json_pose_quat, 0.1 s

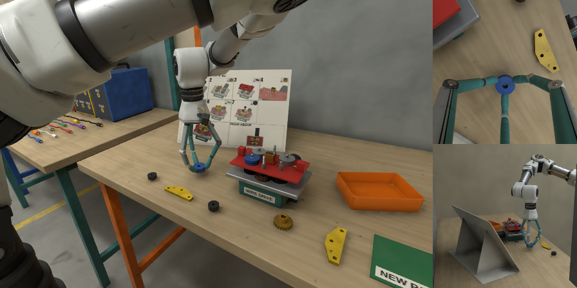R 456 -206 856, 0 0 -100, -48 88 0, 33, tips 0 -22 199, 20 12 199, -20 12 199. Base. Camera -4 -593 1205, 74 52 -42, 55 -83 -5
{"arm": {"position": [0.456, -0.206, 0.856], "rotation": [0.000, 0.247, -0.969, 0.001], "gripper": 0.033, "thumb": [0.000, -0.022, 0.199], "index": [0.020, 0.012, 0.199], "middle": [-0.020, 0.012, 0.199]}, "base": [0.000, 0.000, 0.000]}

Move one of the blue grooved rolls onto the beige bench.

{"arm": {"position": [0.456, -0.205, 0.841], "rotation": [0.001, 0.247, -0.969, 0.001], "gripper": 0.018, "thumb": [0.000, -0.012, 0.196], "index": [0.005, 0.004, 0.195], "middle": [-0.006, 0.003, 0.195]}}
